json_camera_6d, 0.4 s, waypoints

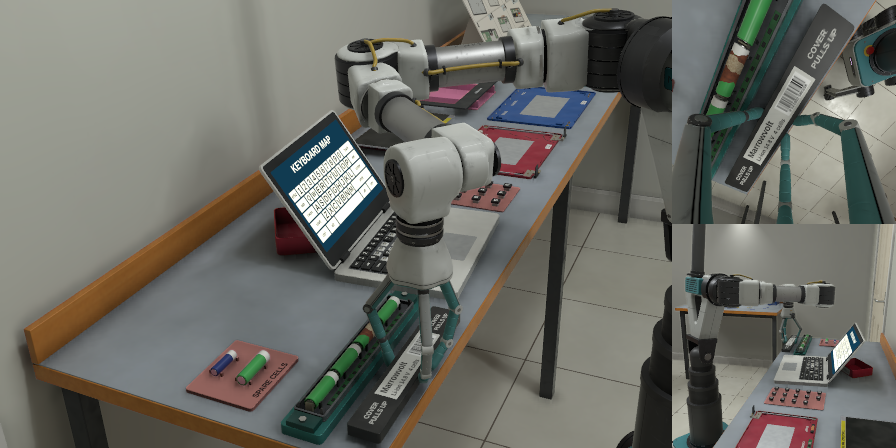R 114 198 1128, 4 90 44, 89 17 -42, 40, tips 0 -41 198, 15 12 196, -15 12 196. Base. Camera 697, -5 -90 -44
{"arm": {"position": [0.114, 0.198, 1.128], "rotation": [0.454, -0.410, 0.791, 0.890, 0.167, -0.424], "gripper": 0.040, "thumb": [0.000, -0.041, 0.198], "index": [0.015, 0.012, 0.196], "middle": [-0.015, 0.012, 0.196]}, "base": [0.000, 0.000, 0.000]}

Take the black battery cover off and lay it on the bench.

{"arm": {"position": [0.115, 0.204, 1.132], "rotation": [0.454, -0.403, 0.795, 0.890, 0.169, -0.423], "gripper": 0.024, "thumb": [0.000, 0.001, 0.186], "index": [0.011, -0.015, 0.190], "middle": [-0.009, -0.016, 0.188]}, "base": [0.000, 0.000, 0.000]}
